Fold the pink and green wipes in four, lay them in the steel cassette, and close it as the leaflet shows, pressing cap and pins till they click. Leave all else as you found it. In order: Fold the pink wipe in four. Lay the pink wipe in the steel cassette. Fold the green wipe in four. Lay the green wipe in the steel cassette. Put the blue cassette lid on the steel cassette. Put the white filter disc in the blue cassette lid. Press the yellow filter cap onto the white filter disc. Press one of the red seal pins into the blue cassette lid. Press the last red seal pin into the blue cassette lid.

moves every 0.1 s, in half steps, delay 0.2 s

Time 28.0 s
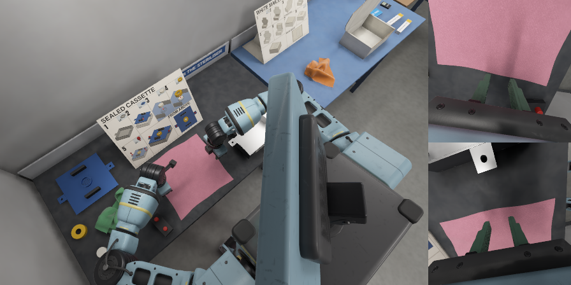C565 R507759360500600500560500420036e575680386 L452759318502600500561499421036e438693244

hold
R496518505 L497520501
R494536510 L496540500
R491548511 L496552500500498500500
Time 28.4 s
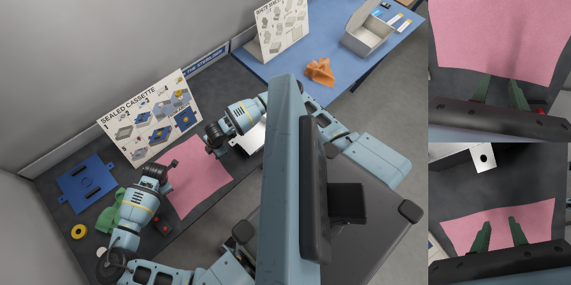C565 R507759360500600500560500420036e575680386 L453759319500600500561500420036e438693244

R491546511 L495548502
R495540507 L497542501499498502500
R498532504 L498532499
R499518502 L500518500500500500500
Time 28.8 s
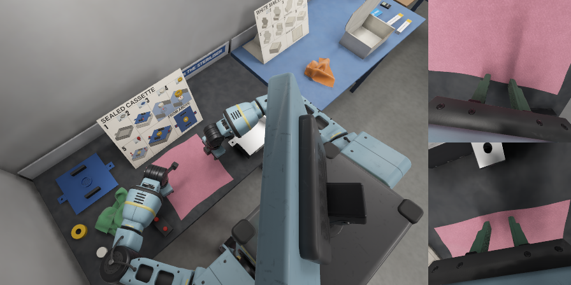C565 R505768362500600500560500420036e573685384 L452769319500600500561500421036e440697245

hold
L500504500
hold
hold
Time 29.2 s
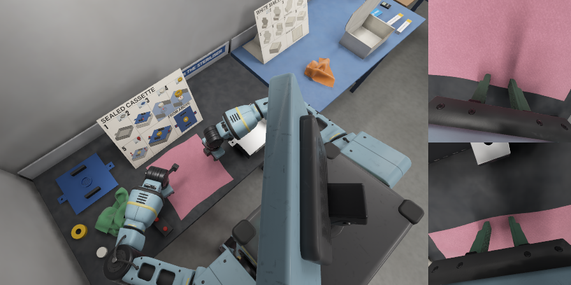C565 R505772363500600500560500420036e573688383 L451773319500600500562500421036e441699246

L500504500498500499500
R500504500502500501500
hold
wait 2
R500504500498500499500
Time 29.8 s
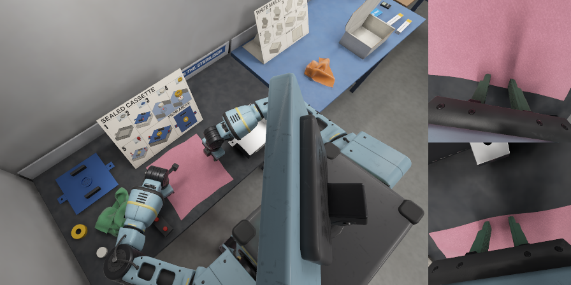C565 R505772363500600501560501420036e573687383 L451773319500600500562500421036e441699246

hold
hold
R500502500500502500490 L500504500499500497490
R500502500500502500490 L500502500499500497490
R500502500500500500490 L500502500498500499490
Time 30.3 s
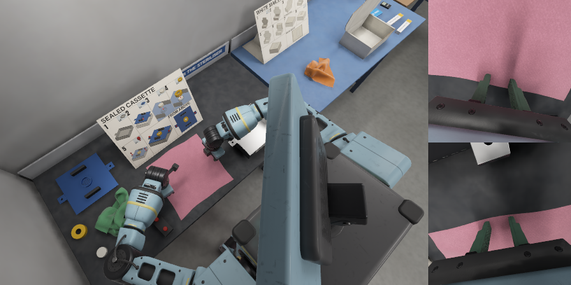C565 R505772363500600500560500420036e573688383 L451773319500600500562500421036e441699246

R500502500500500500490e497494501 L503502499498500499490
R500502500500500500490 L501502498500500500490
R501502498500500500492 L501502498500500500491
R501502498500500500493 L501502498498500499493
